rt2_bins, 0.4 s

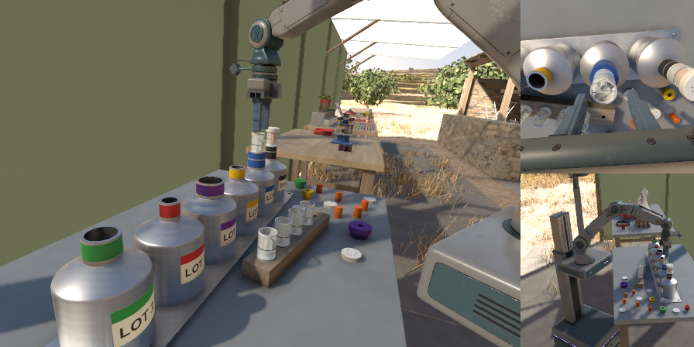R 650 187 255, 1 -1 -100, 59 -81 1, 51. Base. Camera 17 622 338, 79 -55 -27, -56 -83 6

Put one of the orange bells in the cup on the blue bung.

0 116 62 119 128 128 128 137 128 128 128
